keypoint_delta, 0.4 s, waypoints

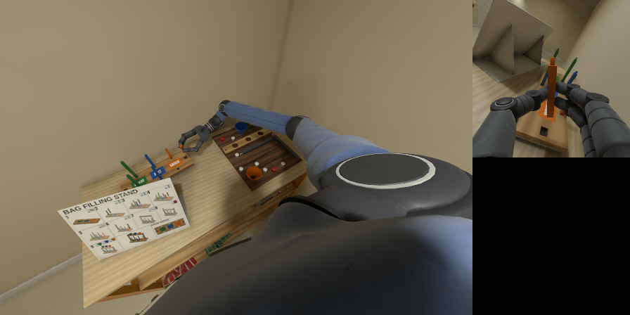R -309 709 602, -75 28 -60, -66 -35 66, 8, tips 0 -16 176, 15 14 178, -15 15 178. Base. Head -31 53. Camera 868, 0 80 60, 100 0 0

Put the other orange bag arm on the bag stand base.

R459544443485461503498482497t500515493i500488495m500487495 B500500500
